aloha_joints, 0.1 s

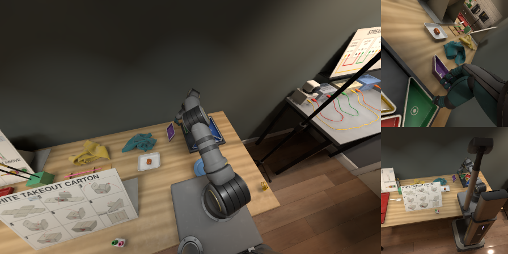R joints -11 66 -31 59 61 80 -125, 562 44 76, 0 -8 -100, -12 99 -8, 30, tips 13 17 104, 18 60 105, 2 59 105. Torso joints 584. Base. Camera 12 138 749, 59 -17 -79, -27 -96 0
[-0.201, 1.145, -0.550, 1.032, 1.067, 1.400, -2.178, 0.37, 0.013, 0.017, 0.104, 0.018, 0.060, 0.105, 0.002, 0.059, 0.105, 0.584, 0.000, 0.000, 0.000]

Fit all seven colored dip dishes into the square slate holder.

[-0.320, 1.067, -0.576, 1.129, 1.112, 1.348, -2.095, 0.39, 0.012, 0.017, 0.104, 0.018, 0.061, 0.105, 0.003, 0.061, 0.105, 0.583, 0.000, 0.000, 0.000]
